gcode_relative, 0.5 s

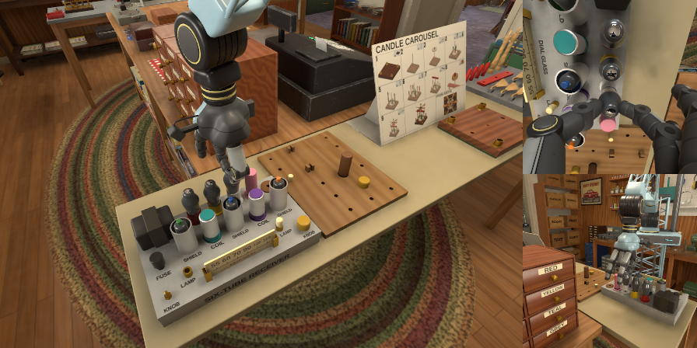R 730 -88 150, 3 -2 -100, 90 -43 3, 20, tips 0 -22 175, 30 94 176, 0 21 177, -30 97 176. Camera 398 239 560, 44 -59 -68, -82 -58 -3

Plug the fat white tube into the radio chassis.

G91 G1 X0.1 Y-0.1 Z-17.7 A0.0 B0.0 C0.0 S5.3
